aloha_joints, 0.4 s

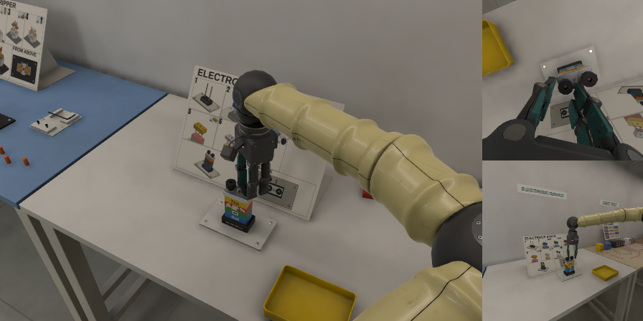R joints 113 28 71 97 109 81 -86, 753 -29 143, 0 0 -100, 51 86 -1, 35. Torso joints 581. Base. Camera 200 -351 744, 65 41 -64, 54 -84 1
[1.969, 0.496, 1.242, 1.692, 1.907, 1.412, -1.500, 0.32, 0.581, 0.000, 0.000, 0.000]

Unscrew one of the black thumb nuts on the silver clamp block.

[1.986, 0.499, 1.222, 1.705, 1.913, 1.391, -1.314, 0.27, 0.581, 0.000, 0.000, 0.000]
